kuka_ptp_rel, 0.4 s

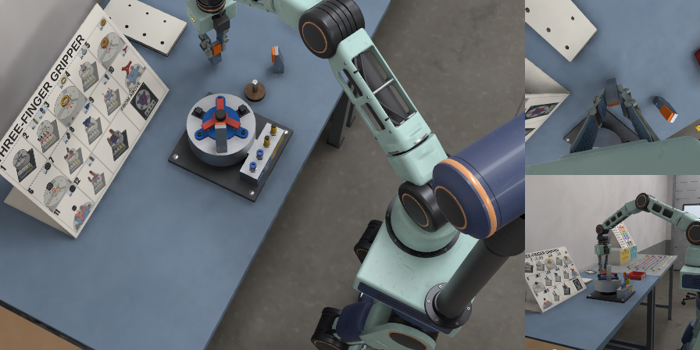R joints 26 60 12 61 -12 60 14, 634 -227 90, 0 0 -100, -48 -88 0, 23. Torso joints 411. Base. Camera 49 682 1849, 17 -35 -92, -89 -47 1

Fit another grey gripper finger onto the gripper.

PTP_REL {A1 -1.62, A2 -10.19, A3 3.12, A4 10.82, A5 -1.40, A6 -0.01, A7 -3.96}
GRIP(0.0)
